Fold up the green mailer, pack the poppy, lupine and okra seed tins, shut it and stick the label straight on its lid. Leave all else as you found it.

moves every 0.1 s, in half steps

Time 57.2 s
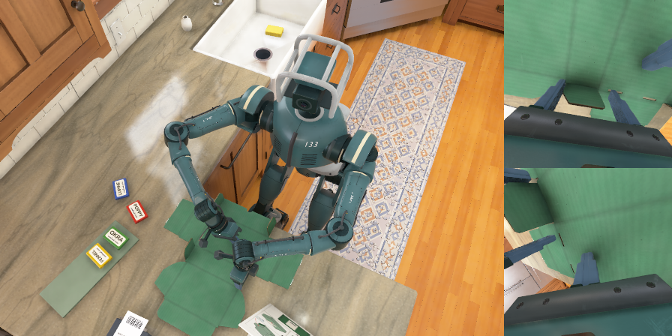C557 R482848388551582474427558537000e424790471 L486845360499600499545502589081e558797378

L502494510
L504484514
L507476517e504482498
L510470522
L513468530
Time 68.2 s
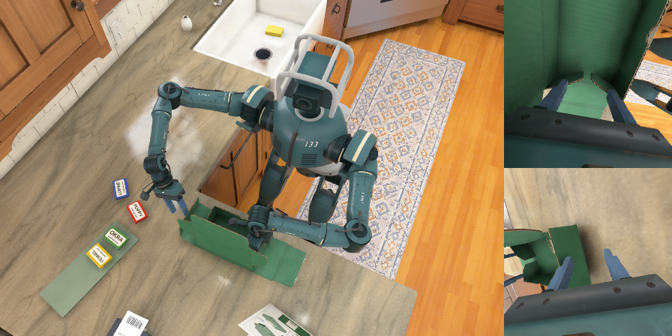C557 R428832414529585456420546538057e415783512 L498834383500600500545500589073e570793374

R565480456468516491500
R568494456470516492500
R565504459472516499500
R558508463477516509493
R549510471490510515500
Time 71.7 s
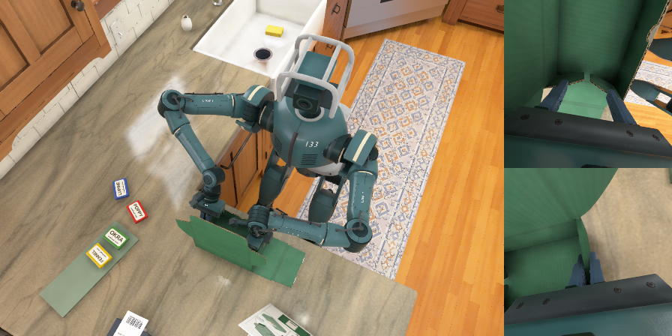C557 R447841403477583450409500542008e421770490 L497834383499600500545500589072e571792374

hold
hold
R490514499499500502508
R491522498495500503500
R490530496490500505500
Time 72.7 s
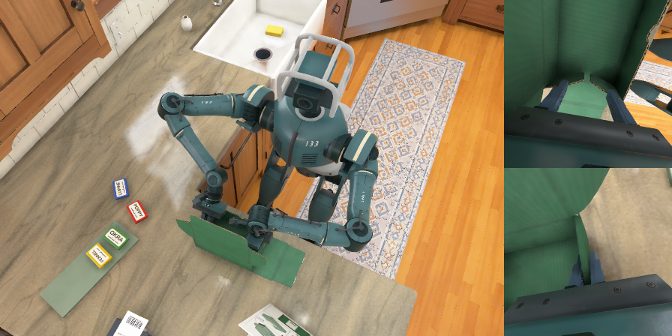C557 R447844402472576441409500542009e420773489 L497834383499600500545500589072e571792374

R491540498501500498500
hold
hold
hold
hold
R491538498501500498510
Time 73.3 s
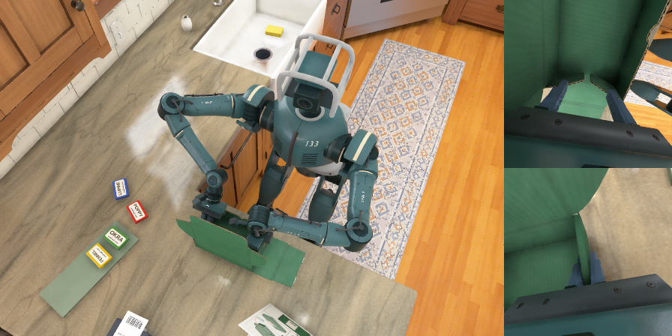C557 R447844402473576442409500542009e420774489 L497834383499600500545500589072e571792374

hold
R493530496
R491512495
R491504495496500505481
R491504495
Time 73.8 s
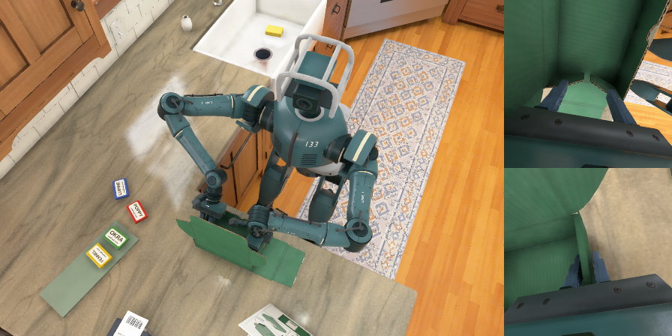C557 R447844402474578443409500542015e420773489 L497834383499600500545500589072e571792374

R491506495
hold
R493510496499500502497
hold
R493514496
R493522496
R493528496
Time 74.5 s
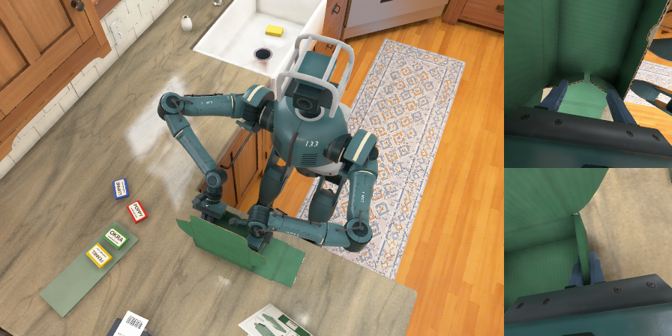C557 R447844402473577443409500542009e420773489 L497834383499600500545500589072e571792374

R493534496
R493536496
hold
R493538496499500502503
hold
L498514499500494497500
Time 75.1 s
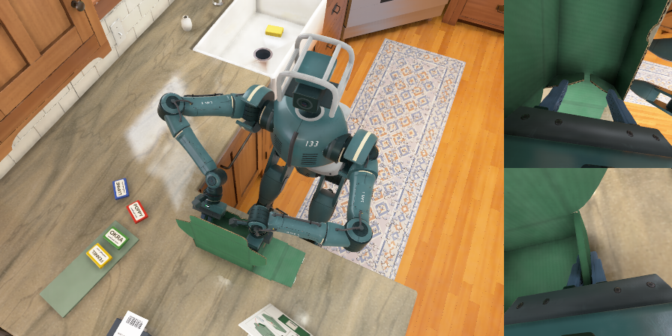C557 R447845402474578443409500542012e420774489 L498834383499600500545500590072e571792374

R490532496 L498502499500484497500
R490526496 L500492497500472500500
R490514496 L501480496500466500500
R490510496 L507476492500464500500
R491510495 L516482488500462500500
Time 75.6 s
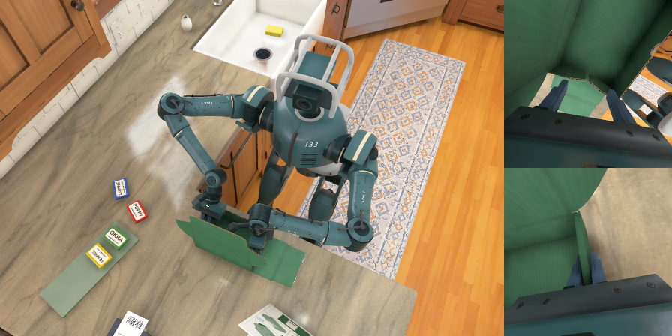C557 R447845402474578443409500542012e420774490 L499830383500600500517500598072e571790374

L530490481500462500460
L538498478500464500460
L542504476501464498460
L545506476501464498460
L545504476500464500460
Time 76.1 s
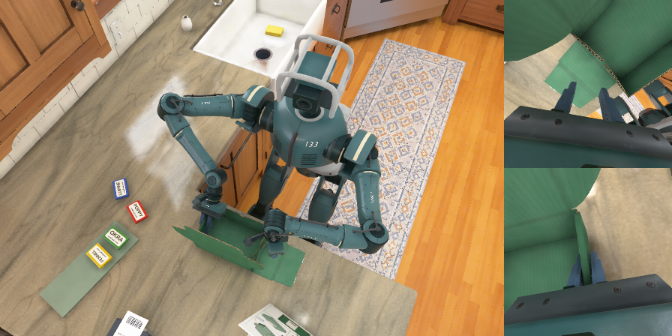C557 R447845402474577442409500542012e420774490 L511829377500600500482500598038e582790372

R491514498 L544504474500462500460
L542506476501462498466
L541508477500464497500
L539514476498464499500e543498503
L538522478500464500500
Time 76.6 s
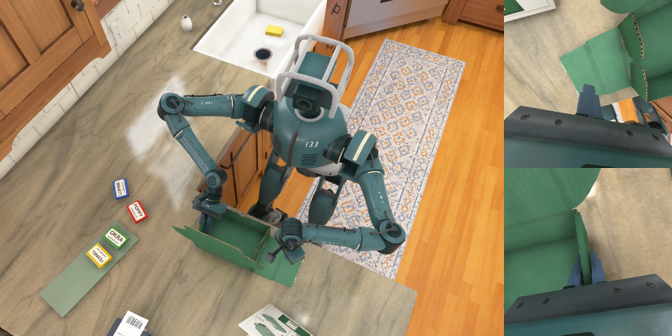C557 R447845402474577442409500542012e420774490 L523832371500600499448500586000e595791372

L537526479500464500500
L537530482501464498500
L537530482501464498500
L536532481500464500500
L531534482500464500500
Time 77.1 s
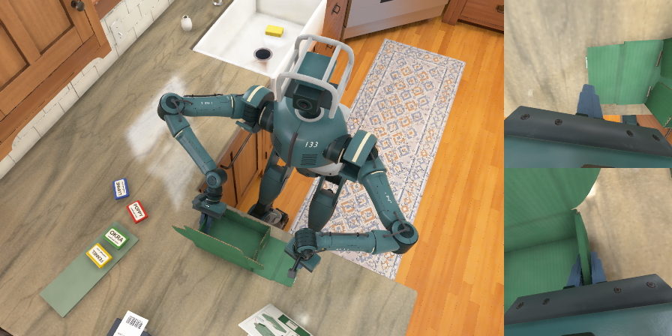C557 R447844402474577442409500542012e420774490 L533839366500600500422500563000e606795374

L526536485500464500500
L518540489500468500500
L508542494500474500500
L501538498501484498500
L498532499501492498500
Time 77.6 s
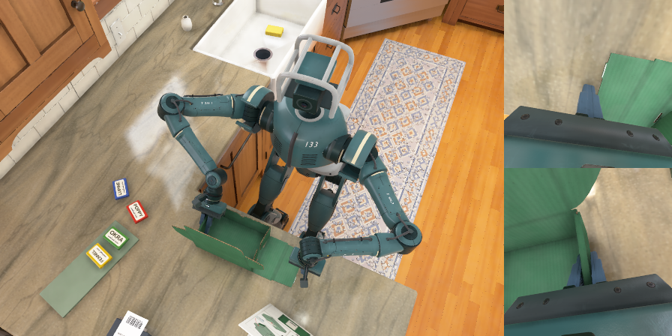C557 R447845402474577442409500542012e420774490 L537850364500600500409500543000e610799375

L498520499
L498510499
hold
hold
L482508506
L468506512
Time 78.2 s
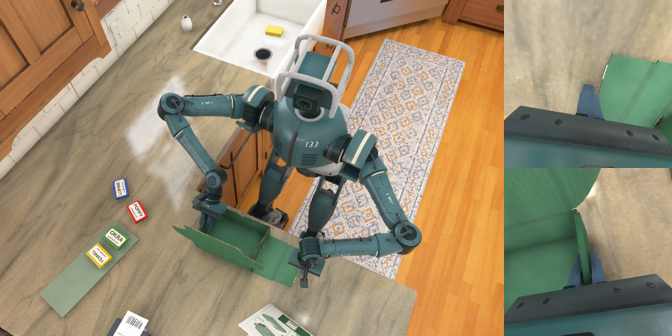C557 R447844402473577442409500542012e420774490 L536850365500600500409500541000e609800375

L472504510
L488500505
L489496504
L488490505
L488476505502502507500e500488500
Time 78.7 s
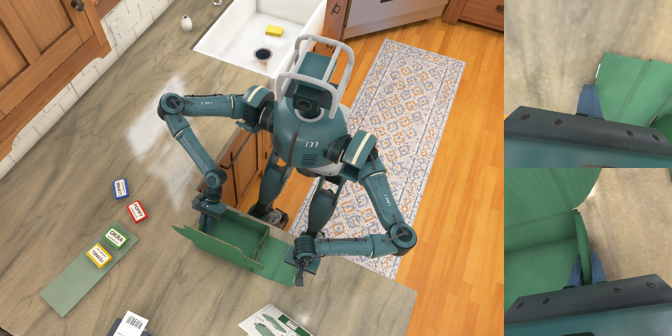C557 R446845402473577443409500542012e420774490 L533849366501600500409501541000e606799374

L486466507505502512500e507484501
L486466507510500522500
L486470507513500530514
L478480510516502533500
L470490513515502534528
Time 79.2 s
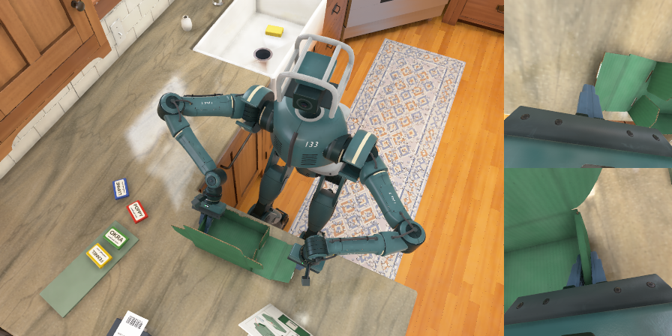C557 R446845402473577443409500542012e420774490 L531842367481598508411480541000e614799376

L464496514505498534500
L457494516495496530540
L457478513486492528540
R497514497 L458458511482488527540
L449456516484486528540
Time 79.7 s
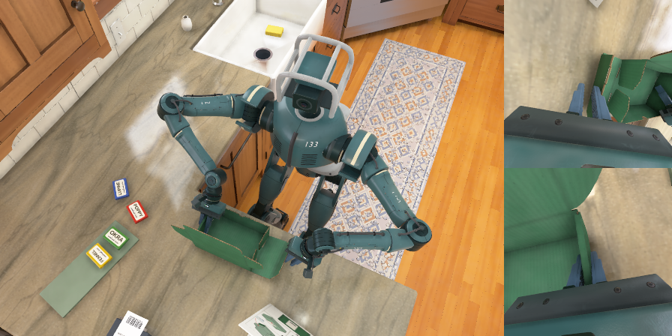C557 R446845402473577443409500542012e420774490 L522836370456590500417459538020e619800378

L435466520487486531538
L424482524487486531500e477506490
R497514497497500500500 L421494527487486531500e465508488
L428502525483484522500
L436508521481484513494
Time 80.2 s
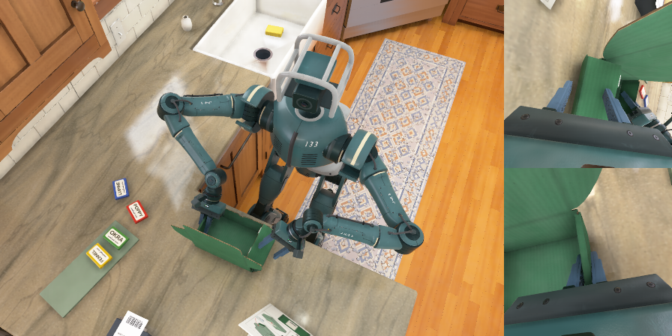C557 R446845402473577443409500542013e420774490 L502830377435573479425443534058e611802375

L446512519481490497500
L458516514483496483487
L476520506484498473500
L493528499485500468494
L496536499485500466500
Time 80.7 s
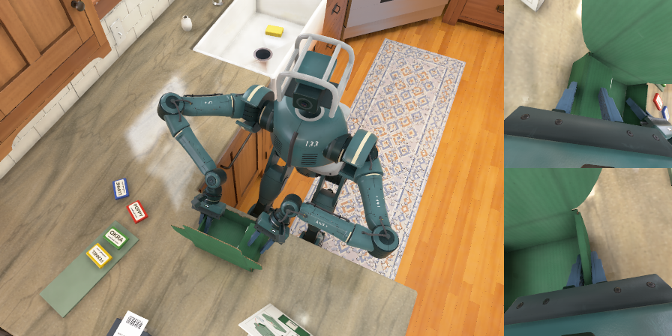C557 R446845402473577443409500542012e420774490 L494833380448577463416462539039e591800372

L494540500488502465500e439482500
L500538497489502467500
L507544492489500467490
L514550491490500465490
L518554489493500465490
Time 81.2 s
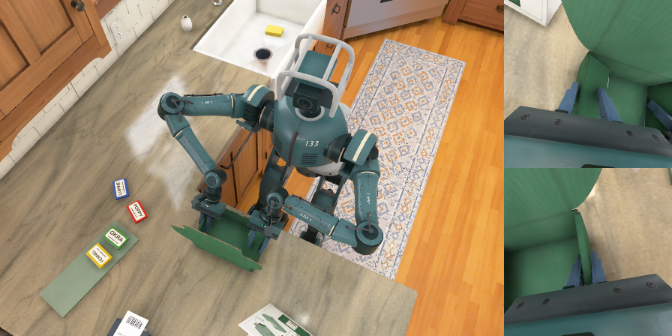C557 R446845402473577443409500542012e420774489 L494835380467581451410488542035e578794373

L519554487498500472481
L508512491
L509508492
hold
L507506492
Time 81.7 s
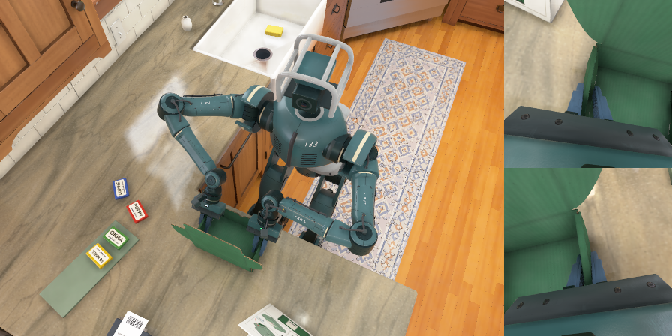C557 R446845402473577443409500542012e420774490 L496841379476584451409499542018e576795373

L507506492500498497491
L505506494500498497491
L504504495501500498493
L502504494501500498493
L501504496501500498494
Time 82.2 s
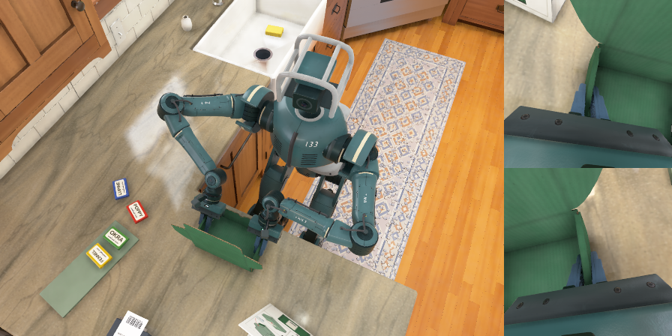C557 R446845402473577443409500542012e420774490 L497842379476584451409499542010e577795373

L501504496501500498495
L500504497501498498495
hold
L498504496500500500500
hold
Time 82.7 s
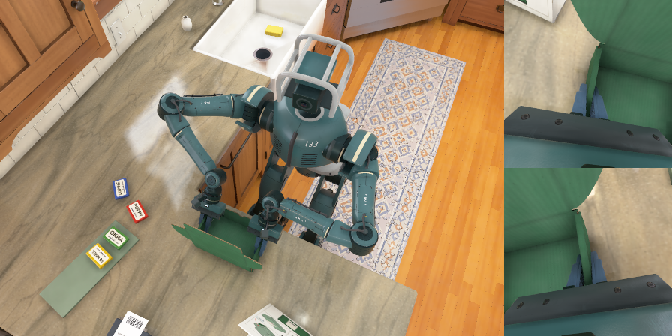C557 R446845402473577443409500542012e420774490 L497842379477584451409500542008e576795373

hold
hold
hold
hold
L498510493496500502508
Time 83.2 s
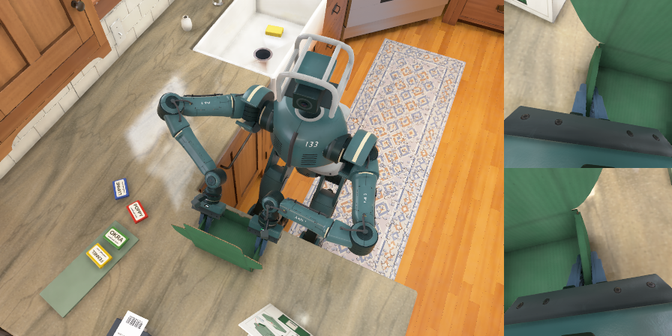C557 R446845402473577443409500542012e420774490 L497842379477584450409500542008e576795373

L498518493493500505500
L498526490489500506500
L496534489490500505500
L496538489493500505500
L496538489495500503500
